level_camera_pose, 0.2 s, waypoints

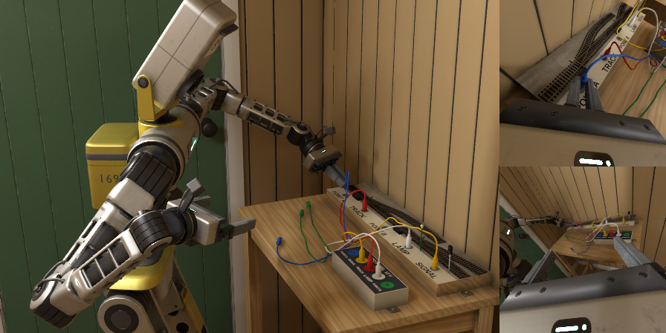R -62 593 1317, 61 18 77, 76 14 -64, 110. L 254 799 1972, 60 55 -58, -70 0 -71, 11. Base. Camera 872, -1 35 94, 100 3 0
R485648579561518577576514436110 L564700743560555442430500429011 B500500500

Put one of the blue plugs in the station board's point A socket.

L564701743560554441430501429000
